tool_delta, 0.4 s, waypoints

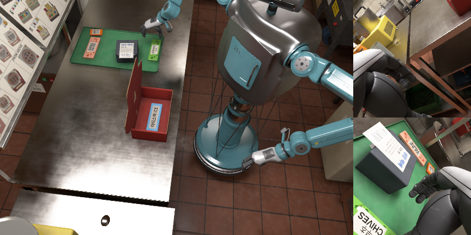R -85 1147 1284, 2 99 17, -99 0 11, 73, tips 15 3 124, 21 90 125, 4 91 126. L 365 1124 498, -14 99 -3, 97 14 22, 60, tips 15 -9 125, 21 -84 125, 4 -85 125. Base. Camera 2115, 4 84 54, 100 -4 0

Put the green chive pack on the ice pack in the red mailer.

R517502583484519502499t500500500i500500500m500500500 L500500500500500500501t500500500i500500500m500500500 B500500500
